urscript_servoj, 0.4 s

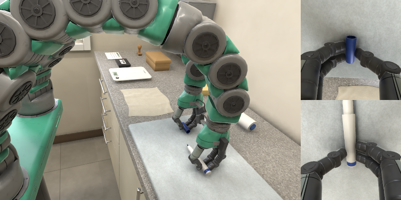R joints 20 11 -12 18 21 24 -22, 645 -269 38, 0 0 -100, 99 17 0, 11, tips 0 -14 144, 12 14 146, -12 14 146. L joints -29 15 2 13 -3 28 37, 651 -87 38, 0 0 -100, -98 -17 0, 11, tips 0 13 145, 12 -14 146, -12 -15 146. Camera 378 -620 487, 21 83 -52, 98 -19 8
servoj([0.3414, 0.1914, -0.2086, 0.3173, 0.3661, 0.4261, -0.3871]) # right
rq_move(233) # right
set_thumb([0.000, -0.014, 0.144]) # right
set_index([0.012, 0.014, 0.146]) # right
set_middle([-0.012, 0.014, 0.146]) # right
servoj([-0.5125, 0.2699, 0.0352, 0.2233, -0.0494, 0.4802, 0.6428]) # left
rq_move(233) # left
set_thumb([0.000, 0.013, 0.145]) # left
set_index([0.012, -0.014, 0.146]) # left
set_middle([-0.012, -0.015, 0.146]) # left

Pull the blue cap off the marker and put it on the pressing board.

rq_move(227) # right
set_thumb([0.000, -0.016, 0.144]) # right
set_index([0.012, 0.015, 0.146]) # right
set_middle([-0.012, 0.015, 0.146]) # right
rq_move(226) # left
set_thumb([0.000, 0.015, 0.145]) # left
set_index([0.012, -0.017, 0.146]) # left
set_middle([-0.012, -0.017, 0.146]) # left
